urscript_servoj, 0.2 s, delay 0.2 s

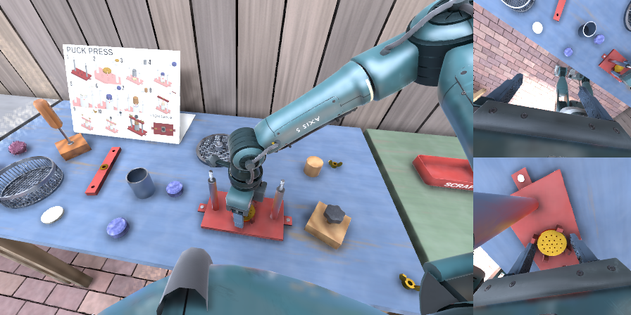R joints 108 21 -128 115 -86 56 27, 369 -83 875, 1 -1 -100, 86 -50 1, 68. L joints 148 65 -115 112 -57 107 -133, 340 306 1184, -1 -1 -100, 0 -100 1, 110. Torso joints 397. Base. Camera 109 -15 1327, 70 -13 -71, -18 -98 0
servoj([1.8922, 0.3678, -2.2328, 2.0060, -1.5072, 0.9734, 0.4740]) # right
rq_move(96) # right
servoj([2.5795, 1.1324, -2.0109, 1.9569, -0.9983, 1.8745, -2.3210]) # left
rq_move(0) # left
set_torso([0.397])
set_base([0.000, 0.000, 0.0000])

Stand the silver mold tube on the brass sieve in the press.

servoj([1.9178, 0.3800, -2.2144, 2.0173, -1.4771, 0.9952, 0.4602]) # right
servoj([2.5489, 1.1172, -2.0156, 1.9620, -1.0136, 1.8381, -2.3149]) # left
rq_move(83) # left
